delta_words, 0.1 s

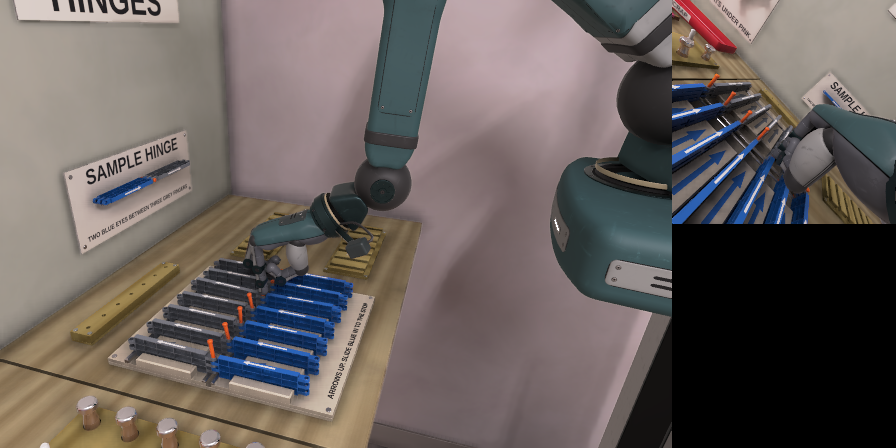R -91 364 571, -25 97 2, -96 -25 10, 0, tips 21 44 80, 17 47 124, 6 43 75. Base. Camera 414, 2 41 91, 100 -4 0

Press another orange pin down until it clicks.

R right 1 up 5 away 1 tipaway 0t500500500i499503501m500500500 B500500500
